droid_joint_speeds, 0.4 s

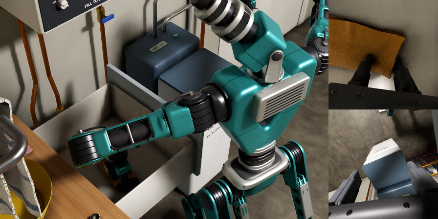R joints 103 52 -84 117 -75 101 -113, 380 -195 1018, 0 0 -100, 0 100 0, 94. L joints 61 73 -112 110 58 -48 143, 283 356 650, 0 0 -100, -100 -2 0, 44. Torso joints 151. Camera -669 788 2041, 59 -38 -71, -54 -84 0

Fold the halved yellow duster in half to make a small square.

[0.00, 0.00, 0.00, 0.00, 0.00, 0.00, 0.00, 0.00, 0.09, -0.17, 0.05, -0.24, 0.56, -0.28, -0.38, 0.60, 0.000]
